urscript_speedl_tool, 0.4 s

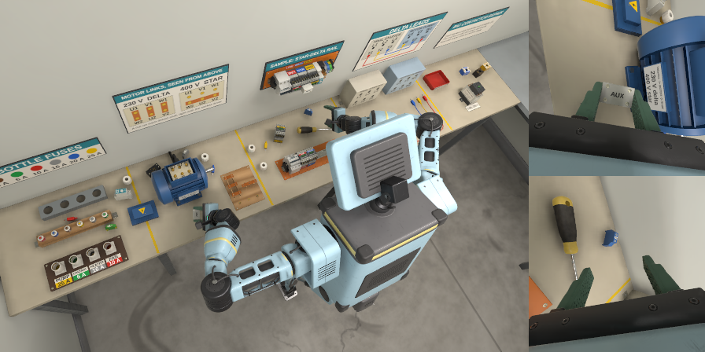R 515 1424 972, -33 67 67, -22 -74 63, 75. L -82 1467 449, -62 72 31, -6 -44 90, 43. Base. Camera 1560, 13 91 40, 99 -14 0

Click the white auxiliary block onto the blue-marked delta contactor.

speedl(in_tool([0.000, 0.000, 0.000, 0.00, 0.00, 0.00]), a=5) # right
rq_move(82) # right
speedl(in_tool([-0.212, 0.133, -0.109, -0.26, -0.28, 0.51]), a=5) # left
rq_move(179) # left
set_base([0.000, 0.000, 0.000])
